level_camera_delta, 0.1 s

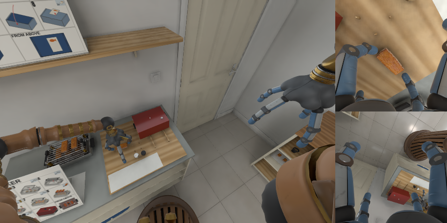R 436 377 299, 0 100 0, -99 0 -12, 195, tips 0 -110 179, 109 0 179, 0 109 179, -109 0 179. L -356 869 421, 0 100 -1, 45 -1 -89, 195, tips 0 141 158, 60 0 179, 0 -140 161, -59 0 179. Base. Camera 906, 0 75 66, 100 0 0

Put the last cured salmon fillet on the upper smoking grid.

R500500500 L500508500500500500499t500500500i500500500r499500501 B500500500
